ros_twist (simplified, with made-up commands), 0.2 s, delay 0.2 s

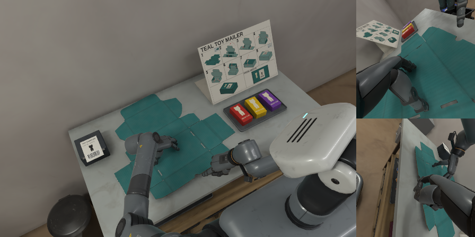R 381 -90 50, 6 -24 -97, 57 81 -16, 0, tips 34 82 88, 31 124 114, 6 40 64, -13 37 59. L 592 70 17, 2 -2 -100, -20 98 -2, 96, tips 17 9 122, 29 -106 123, 6 -107 125, -18 -107 121. Base. Camera -7 252 1074, 56 -24 -79, -48 -88 -7

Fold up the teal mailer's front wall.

right_twist: {linear: {x: 0.105, y: -0.003, z: 0.014}, angular: {x: 0.12, y: -0.04, z: 0.21}}
right_gripper: {position: 0.000}
right_thumb: {thumb_x: 0.000, thumb_y: 0.000, thumb_z: 0.000}
right_index: {index_x: 0.001, index_y: -0.008, index_z: 0.000}
right_middle: {middle_x: 0.000, middle_y: 0.000, middle_z: 0.000}
right_ring: {ring_x: 0.000, ring_y: 0.000, ring_z: 0.000}
left_twist: {linear: {x: 0.000, y: 0.000, z: 0.000}, angular: {x: 0.00, y: 0.00, z: 0.00}}
left_gripper: {position: 0.096}
left_thumb: {thumb_x: 0.000, thumb_y: 0.000, thumb_z: 0.000}
left_index: {index_x: 0.000, index_y: 0.000, index_z: 0.000}
left_middle: {middle_x: 0.000, middle_y: 0.000, middle_z: 0.000}
left_ring: {ring_x: 0.000, ring_y: 0.000, ring_z: 0.000}
cmd_vel: {linear: {x: 0.000, y: 0.000}, angular: {z: 0.00}}
